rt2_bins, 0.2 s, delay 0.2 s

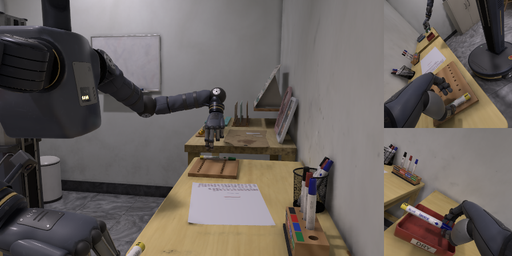R 338 -517 94, 36 11 -93, 93 -12 34, 9, tips 15 34 124, 24 57 126, 6 57 125, -10 43 56, -22 42 51. L 458 403 72, 0 -1 -100, 11 99 -1, 28, tips 14 -25 125, 24 -68 126, 7 -69 125, -10 -40 66, -21 -39 60. Base. Camera 473 -866 354, -7 98 -16, 100 7 0

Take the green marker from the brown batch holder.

0 126 124 127 129 128 125 255 128 128 128 128 128 128 128 128 128 128 128 128 128 128 128 128 128 128 128 128 128 181 128 128 128 128 128 128 128 128 128 128 128 128 128 128 128 128 128 128
